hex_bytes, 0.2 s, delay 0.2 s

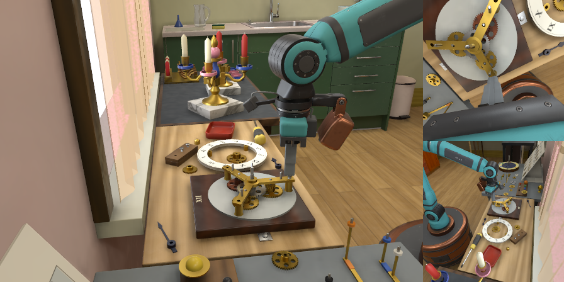R 152 342 644, 1 100 0, 16 0 99, 0. Camera 417, -1 39 92, 100 3 0

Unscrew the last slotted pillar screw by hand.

7FF7FF8067F47FFD43FF4
